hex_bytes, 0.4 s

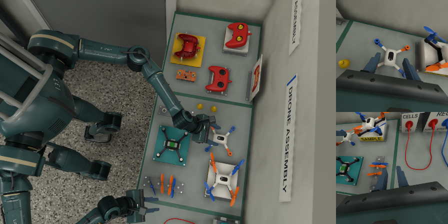R -59 1147 9, 69 72 5, 9 -1 -100, 25. L 194 1199 287, 71 69 -14, -20 1 -98, 62. Base. Camera 1253, -1 95 31, 100 1 0

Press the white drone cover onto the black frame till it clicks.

800800800800800800C5F7CC7E39A98187FD7D56FA800800800
